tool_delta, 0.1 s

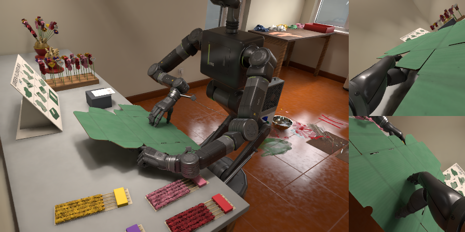R -28 669 1087, -24 95 -18, -56 -29 -78, 96, tips 16 -11 123, 21 105 124, 4 107 124, -13 107 122, -28 104 102. L -103 674 775, -65 72 22, 69 69 -22, 0, tips 33 -78 94, 28 -109 122, 6 -40 64, -10 -38 58, -22 -37 55. Base. Camera 1439, 3 50 87, 100 -6 0

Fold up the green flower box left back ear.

R499500501514504500500t500499500i500500500m500498501r500500500l500500500 L500495497503500500500t500500500i501499500m500500500r500500500l500500500 B500500500
